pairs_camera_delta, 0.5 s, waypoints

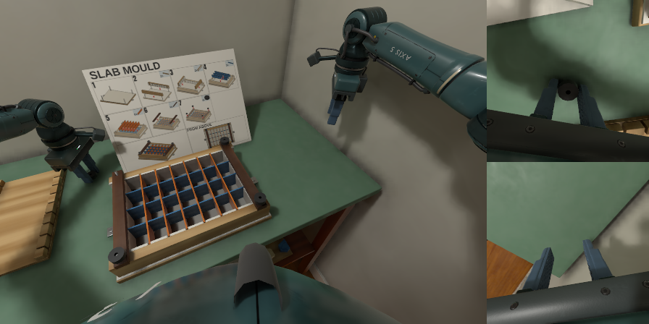R 246 -131 566, 0 70 72, 29 -69 67, 44. L -455 37 611, 0 70 71, 3 71 -70, 29. Base. Head 3 46. Camera 479, 0 -70 -72

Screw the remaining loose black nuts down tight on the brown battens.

R: position x=-6 y=+5 z=-3 rotation rx=+0.0 ry=-6.1 rz=-6.3 grip=-4 | L: position x=+0 y=-21 z=-22 grip=-29 | head pan=+0.1 tilt=+0.0
